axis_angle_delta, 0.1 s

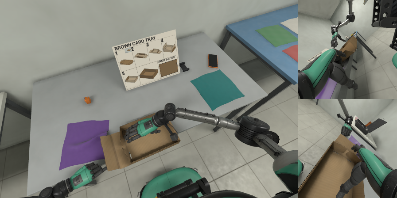R 407 92 886, 1 16 -99, 2 99 16, 96, tips 15 -36 107, 21 130 107, 4 130 108, -13 131 104, -31 125 83. L 338 352 813, 21 -55 -81, -8 82 -57, 71, tips 15 12 123, 15 -105 124, 6 -44 74, -10 -40 66, -21 -39 59. Base. Camera 201 111 1601, 49 -15 -86, -34 -94 -4

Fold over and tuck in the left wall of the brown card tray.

right position: -0.1 0.4 -0.2; rotation: 0.00 -0.97 0.25 1.0; thumb: -0.1 0.0 -0.1; index: 0.0 0.0 0.0; middle: 0.0 0.0 0.0; ring: 0.0 0.0 0.0; little: 0.0 0.0 0.0
left position: 0.0 0.0 0.0; gripper: 7.2; thumb: 0.0 0.0 0.0; index: 0.0 -0.1 -0.1; middle: 0.0 0.0 0.0; ring: 0.0 0.0 0.0; little: 0.0 0.0 -0.1
base: 0.0 0.0 0.0
